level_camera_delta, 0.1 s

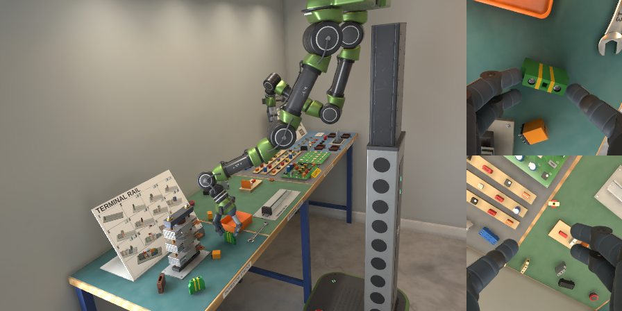R 176 431 1910, 0 100 -1, 15 -1 -99, 52, tips 0 -35 146, 12 34 147, -12 34 147. L -92 726 1240, 0 100 0, 88 0 -48, 44, tips 0 31 145, 12 -30 146, -12 -30 146. Base. Camera 779, -3 31 95, 99 10 0

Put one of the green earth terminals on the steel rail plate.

R499500500500500500501t500500500i500500500m500500500 L499505500500500500491t500495500i500505500m500505500 B500500500
